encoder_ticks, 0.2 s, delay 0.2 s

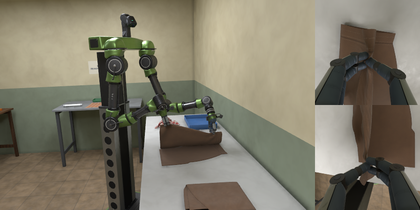R joints -20 -15 134 58 -105 97, 312 -3 230, 11 34 -93, 52 -82 -24, 0, tips 0 -3 141, 12 6 144, -12 7 144. L joints 4 14 90 35 -80 116, 606 189 130, 10 2 -100, 50 -87 3, 0, tips 0 5 141, 12 -6 144, -12 -7 144. Torso joints 719. Base. Camera 912 -1458 709, -41 89 -21, 91 41 -4
1822,1878,3575,2712,859,3149,0,0,-3,141,12,6,144,-12,7,144,2089,2204,3074,2451,1137,3364,0,0,5,141,12,-6,144,-12,-7,144,719,0,0,2048

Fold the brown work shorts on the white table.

1828,1879,3574,2715,855,3146,0,0,15,130,12,-10,136,-12,-9,136,2087,2206,3071,2450,1139,3365,0,0,-14,130,12,10,136,-12,8,137,719,0,-1,2049
